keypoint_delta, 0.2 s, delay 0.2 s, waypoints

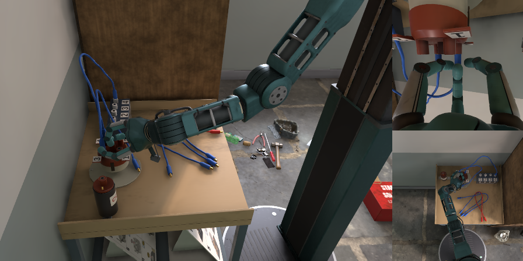R -223 568 663, -92 37 12, -30 -47 -83, 20, tips 0 -17 148, 21 12 152, 12 -7 130. Base. Camera 705, 3 62 79, 100 -5 0

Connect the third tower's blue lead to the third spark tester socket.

R508496498501502504499498496t500499501i500500500m500500500 B500500500
